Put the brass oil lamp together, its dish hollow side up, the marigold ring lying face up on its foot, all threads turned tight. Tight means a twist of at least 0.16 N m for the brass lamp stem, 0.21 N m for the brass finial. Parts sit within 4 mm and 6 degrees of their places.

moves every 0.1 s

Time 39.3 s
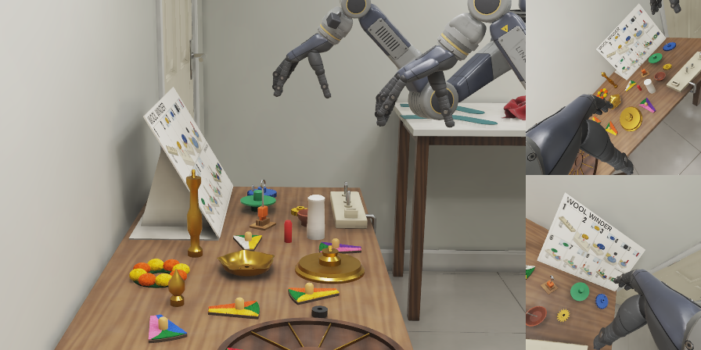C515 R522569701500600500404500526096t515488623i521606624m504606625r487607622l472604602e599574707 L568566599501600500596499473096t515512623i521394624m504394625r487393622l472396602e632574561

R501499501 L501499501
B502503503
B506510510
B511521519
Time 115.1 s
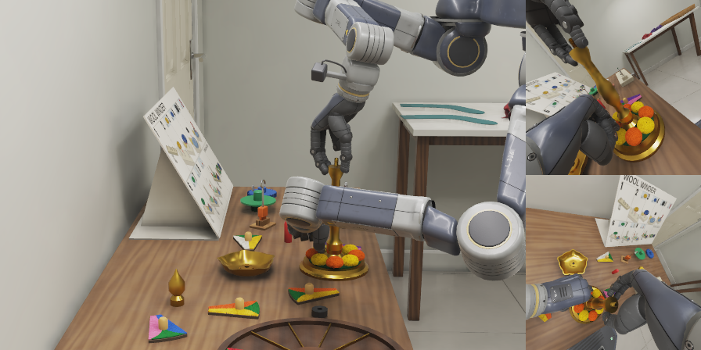C515 R533589603516597482435524572030t515524624i524569625m507569626r490543556l478542551e529515665 L527628598514592537500537407000t521456580i517449625m506456574r490460566l478461560e582596517

R500500500502453502500
R500500499501446503500t500498500r500499502l500499501e500509525
R500500499501445503500r500498504l500498504
R501499500500445503500i500501500r500498507l501497504
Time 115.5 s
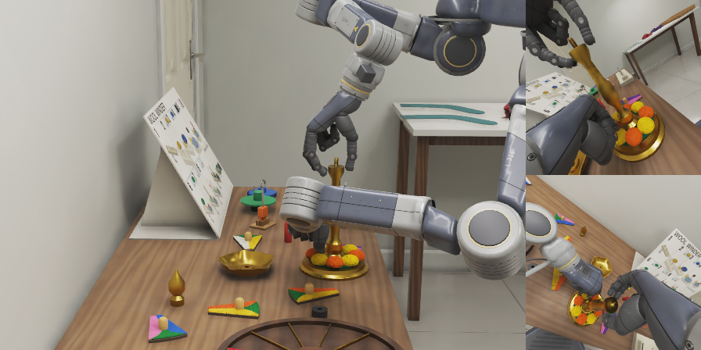C515 R533589603519598500402519503034t515522624i524570625m507571626r490541558l478541553e530517675 L527628598514592537500537407000t521456580i517450625m506456574r490460566l478461560e582595517

R502499500499446503500l501498505
R501500500499447503500l500500503e510514541
R501500500499448503500r500500502l500500503e512514539
R501500500498451502500r500500502
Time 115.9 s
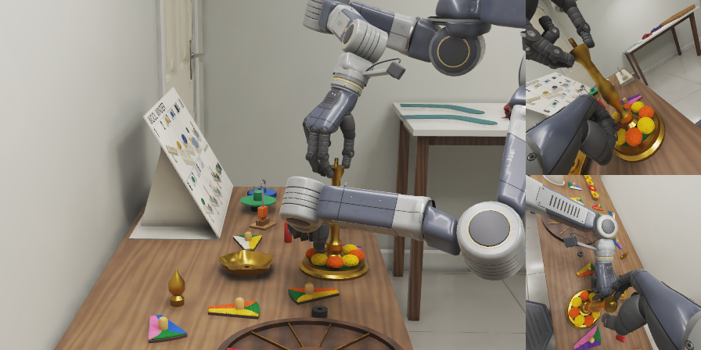C515 R533589603511599511429515431034t515522624i524571625m507571626r490541563l478539557e534523692 L527628598514592537500537407000t521456580i517450625m506456574r490460566l478461560e582596517

R501500501497454502500r500500502l501499502e510522527 Li499495501
R501499501497455502500r500500502l501500502
R501499501497456501500
R501500501497456500500
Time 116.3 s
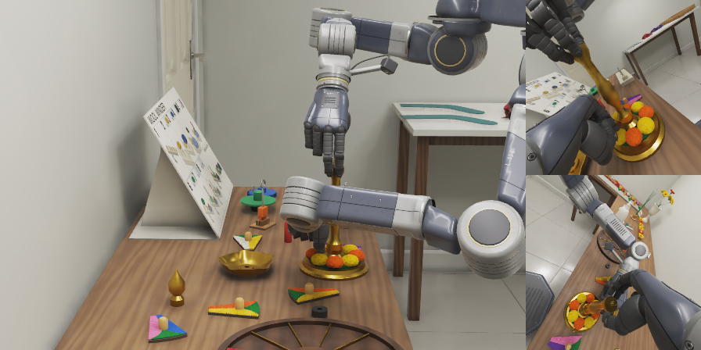C515 R533589603502599510487511401034t515522624i524571625m507571626r490541565l479539559e537534701 L527628598514592537500537407000t521456580i517450625m506456574r490460566l478461560e582595517

R501500501498453500500
R501500501498450500500
R501500501497448500500
R501500501497446499500
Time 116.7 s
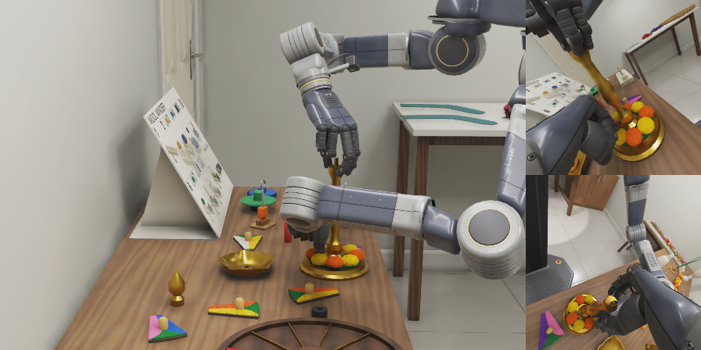C515 R533589603497600505558506419034t515522624i524571625m507571626r490541566l479539560e534547695 L527628598514592537500537407000t521456580i517450625m506456574r490460566l478461560e582595517

R500500501498444498500e483508459
R500500500498444498500e483497454
R500500500499447498500 Li499494501
R500500501500452498500e489479457
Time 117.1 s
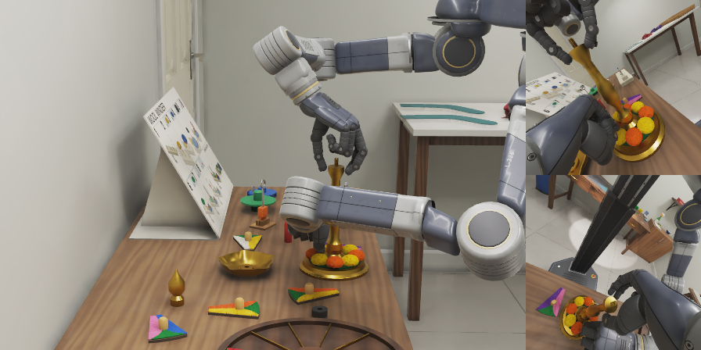C515 R534589603499600500599501487034t515522624i524571625m507571626r490541566l479539560e527548677 L527628598514592537500537407000t521456580i517449625m506456574r490460566l478461560e582596517

R500499501500463498500e493469469
R500499501500476499500e497474479
R500500501500488500500 L502508502
R500500501500496500500
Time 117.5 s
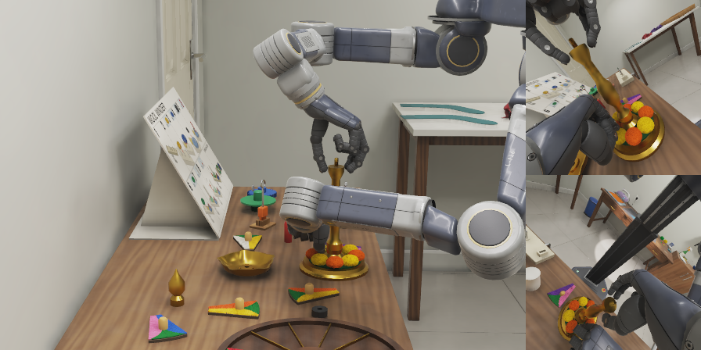C515 R534589603500600500598500518034t515522624i524571625m507571626r490541566l479539560e525538667 L527628598514592537500537407000t521456580i517449625m506456574r490460566l478461560e582595517

L502509502
hold
R500500501 Li499495501
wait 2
R499501501
hold
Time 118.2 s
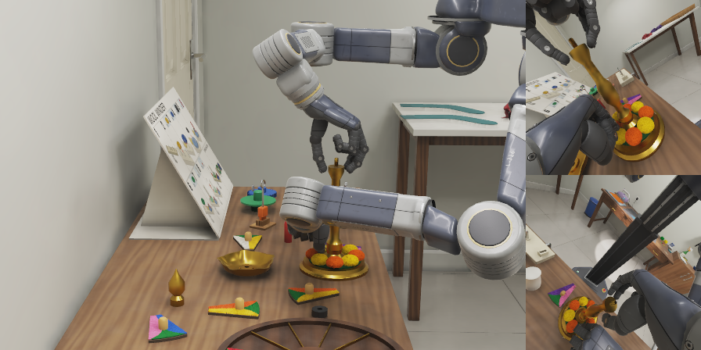C515 R533589603500600500598500518034t515522624i524571625m507571626r490541566l479539560e525539667 L527628598514592537500537407000t521456580i517449625m506456574r490460566l478461560e582595517

hold
hold
Li499496500
Re499507499
Re500516498
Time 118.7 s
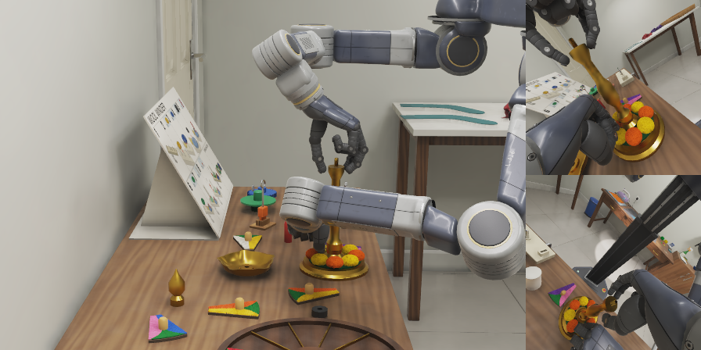C515 R533589603500600500598500518034t515522624i524571625m507571626r490541566l479539560e525540667 L527628598514592537500537407000t521456580i517449625m506456574r490460566l478461560e582595517

Rt500505500i500496500m500494499e500515498
hold
Ri500496500m500494500e500496501
R501500500500501500500t500504500i500495500m499500500
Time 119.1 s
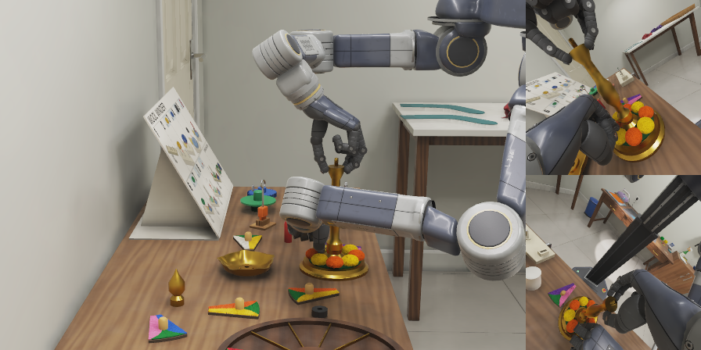C515 R533589603500600500598500518026t515526624i524567625m507567626r490541566l479539560e525543667 L527628598514592537500537407000t521456580i517449625m506456574r490460566l478461560e582596517

Rt500499500m500501500e500493501
R500500501499501500500t500501500i499500500m500498499
R500500501499502500500t501514496i499495498m500492497r500500499l500500499e500492502 Le500501502
R500500501500504500500t502523493i498490497m499487496r500500497l500500497
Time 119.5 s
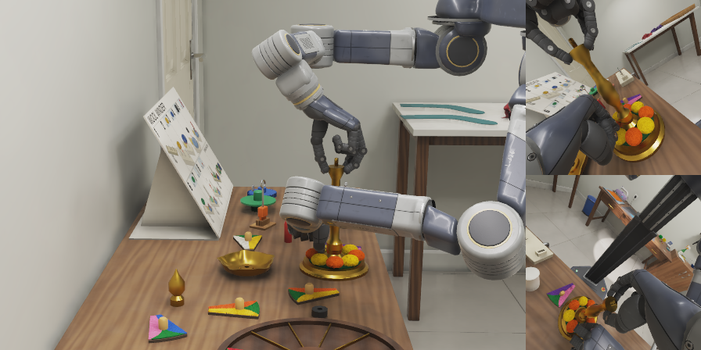C515 R533589603500600500599500515024t515527624i524566625m506566625r490541565l479539559e525540668 L527628598514592537500537407000t521456580i517449625m506456574r490460566l478461560e582595517

R500500500500507500500t502523493i499489497
R501500501500512500500i498489497m500488496r500500497
R501500501500519500500r500500497l501501498
R500500501500531500500i498489497l501501498e504502529
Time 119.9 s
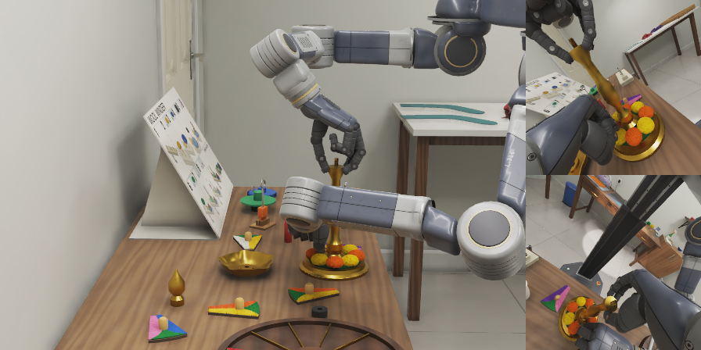C515 R533589603500600500600500491022t514528624i524565625m506565625r490541561l479540556e526540672 L527628598514592537500537407000t521456580i517449625m506456574r490460566l478461560e582595517

R500500501500543500500t503522493r500500497l501501498
R500500501500548500500r500500497l500500498
R500500501500548500500t503525491i498488496m499488495l500500498
R500500501500548500500t504526491i498487496m499487495r500501497l500500498e518496542
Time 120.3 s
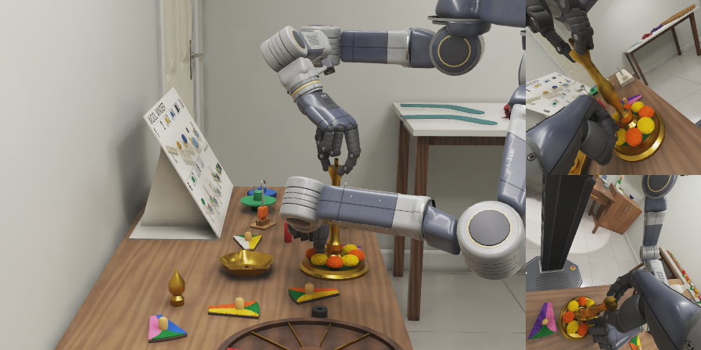C515 R533589603500600500570500428022t514528624i524565625m506565625r490540558l479540553e531542690 L527628598514592537500537407000t521456580i517450625m506456574r490460566l478461560e582595517

R500500500499547500500t504529489i498485495m499485494l500501498
R500500500499542500500t504530488m500485493e518482530
R500500500500536500500t504531488r499501499l500501499
R500500500500528500500l500501499
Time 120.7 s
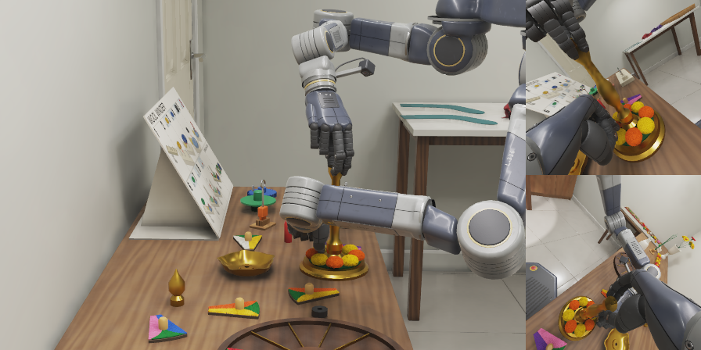C515 R533589603500600500517500402022t513529624i525565625m507565625r490542556l478541552e539534703 L527628598514592537500537407000t521456580i517450625m506456574r490460566l478461560e582595517

R500500500499522500500e508480506
R500500500499520500500
R500500500500519500500t508531488m498484493r500501499 Li499495501
R499500500500518500500e503486498
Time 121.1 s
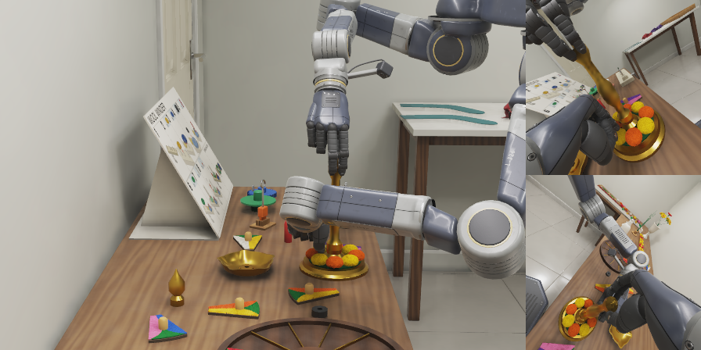C515 R534589603500600500489500401021t510529624i525564625m507565625r490542556l478542551e542525705 L527628598514592537500537407000t521456580i517450625m506456574r490460566l478461560e582595517

R499500500500517500500t511531488m498483493e501496499
R499500500500516500500e500500501
R499500500500514500500e498505498
R499500500500509500500t513531487
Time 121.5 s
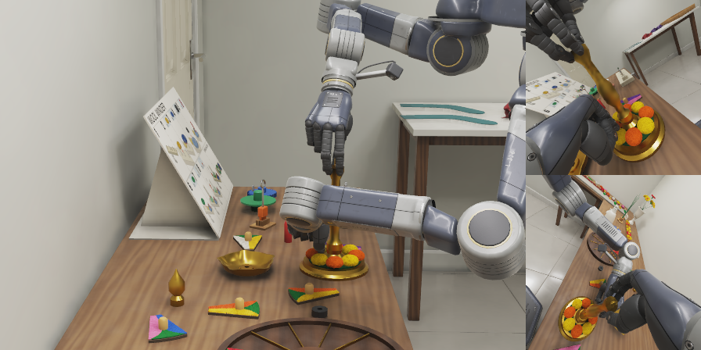C515 R534589603500600500468500405020t509529624i525564625m505564625r490543556l478542551e542525705 L527628598514592537500537407000t521456580i517449625m506456574r490460566l478461560e582595517

hold
hold
R499500500500500500500t514529489m500485493
R499500500500499500500t507515496i498493498m500493497
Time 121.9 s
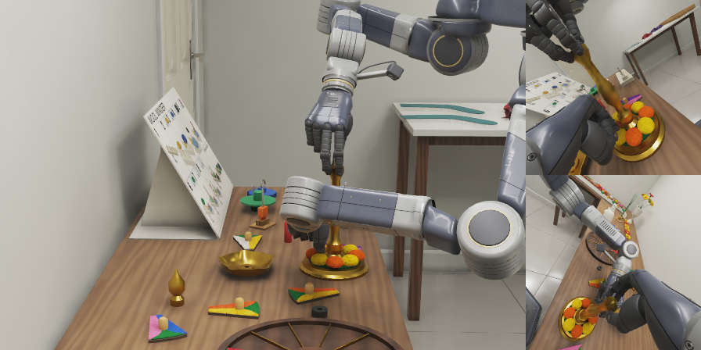C515 R533589603500600499468499405020t510529624i525564625m506564625r490543556l478542551e542525705 L527628598514592537500537407000t521456580i517449625m506456574r490460566l478461560e582595517

R499500500500497500500t499500500i500501500m500500501
R500500500500494500500t500499500i500502500m500502500
R500500500500493500500t500498500i500503500m500503500
R500500500500495500500t500497500i500503500m500504500
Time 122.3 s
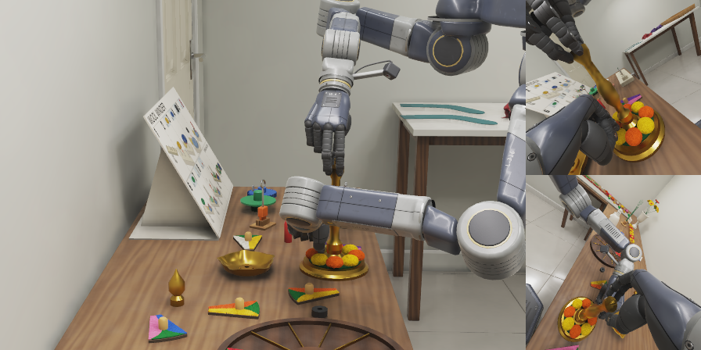C515 R533589603500600499476499403026t510526624i526567625m506567625r490543556l478542551e542527706 L527628598514592537500537407000t521456580i517449625m506456574r490460566l478461560e582595517

Rt501492500i500508500m500509500r500499502l500499502
Rt503489500i499510500m500510500r500499503l500499503
Rt504492500r500498507l501498506
Rt504496500i498504500m501504500r500500505l500499504
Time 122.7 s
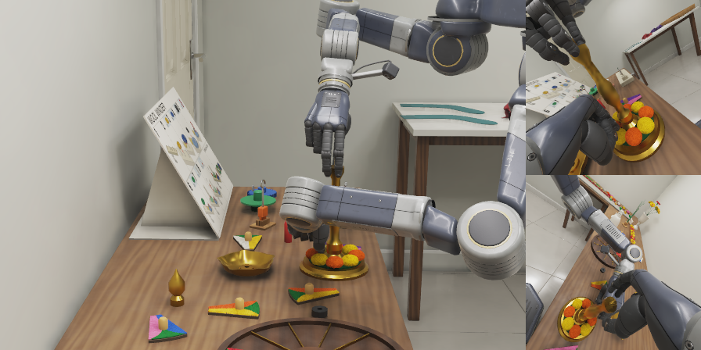C515 R533589603500600499477499403046t513516624i525577625m506577625r490541560l478540555e542528706 L527628598514592537500537407000t521456580i517449625m506456574r490460566l478461560e582595517

Rr500499503
R501500500r500500502l500500502
Rr500500502
Rr500500502
Rr500500502l501500501
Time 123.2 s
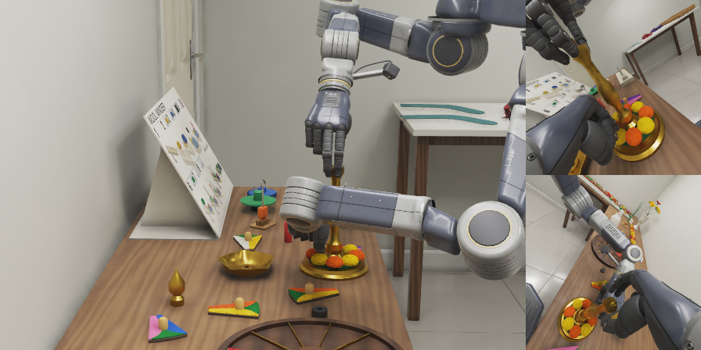C515 R533589603500600499477499403047t515516624i524577625m507577625r490541565l478540558e542528706 L527628598514592537500537407000t521456580i517449625m506456574r490460566l478461560e582595517

hold
Rr500500502l500500501
R501497501501501500500t501503500m500499500l500499501
R501490500501503499500t501508499i500497500m500496499r500500499l500499500
R498484499502507499500t500503500i500499500m500498500r500499500l501499501
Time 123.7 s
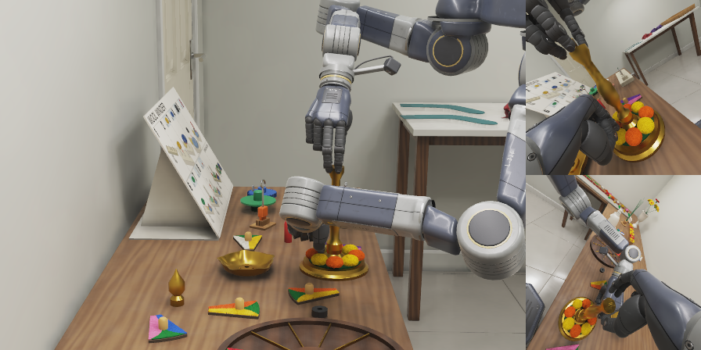C515 R533586603501600501473501404041t515520624i524576625m506575625r490541565l478539559e542526706 L527628598514592537500537407000t521456580i517449625m506456574r490460566l478461560e582595517

R492480498504511499500t500508499i500495500m500495499r500500498l501500499e496489492
R482488497504514498500t500497501i500500501m500501501r500500501l500500501e493494487
R469507494504516497500i500501500r500500501
R460522493505516496500t500495501l500500501
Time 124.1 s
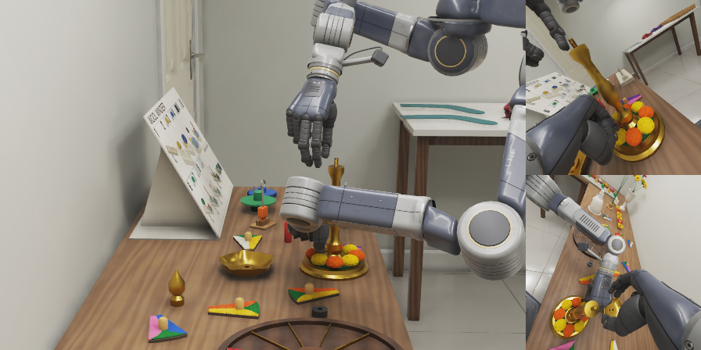C515 R523585601505600507453508412041t515519624i524575625m507575626r490540566l478539560e539523700 L527628598514592537500537407000t521456580i517449625m506456574r490460566l478461560e582596517

R457529492504516496500m500501500
R456530492504517497500e484511474
R456530492504517497500e485510472
R457530492504516497500e486512471
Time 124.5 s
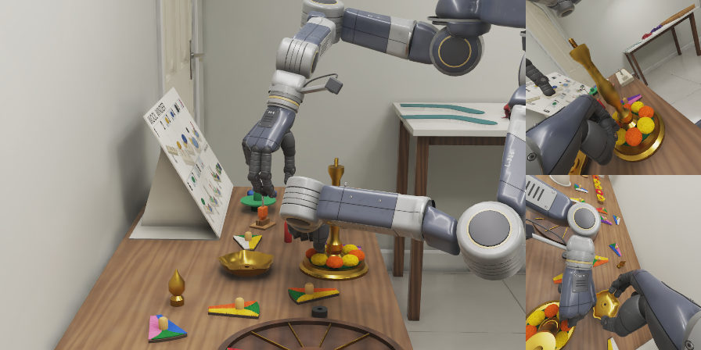C515 R504598597514598511434517427043t515518625i524576625m507576625r490540566l479539560e532528689 L527628598514592537500537407000t521456580i517449625m506456574r490460566l478461560e582596517

R457531493504516497500
R456531493504516497500 L502506501
R456531493504516497500 L502501501
R460530494504516497500e492519463 L501495500498500500500
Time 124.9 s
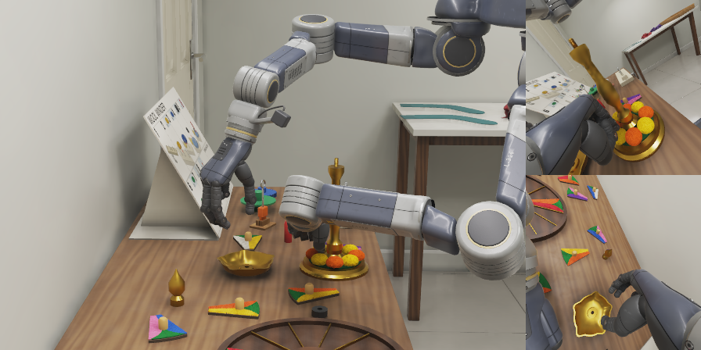C515 R485612594523597513420526447043t515518625i524576625m507576625r490540566l479539560e526537675 L527628598514592535500536407000t521456580i517449625m506456574r490460566l478461560e582595517

R467529495504515497500e494516463 L499488497497500501500
R479525496503512498500 L497484491494499502500i500498500
R493519499502508499500 L495485485489499504500i500502500
R501512502501504500500 L492488481486499505500i500502499
